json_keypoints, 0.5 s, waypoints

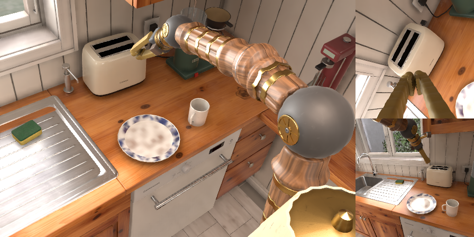R 853 -183 345, 69 -8 -72, -63 -56 -54, 0. Camera -52 496 1205, 48 -50 -72, -62 -77 12
{"arm": {"points": [769.5, -173.5, 431.3, 858.8, -177.5, 350.7, 846.3, -188.7, 339.8]}}

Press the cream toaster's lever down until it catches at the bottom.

{"arm": {"points": [841.7, -270.5, 400.7, 933.3, -278.1, 322.9, 919.3, -282.7, 309.4]}}
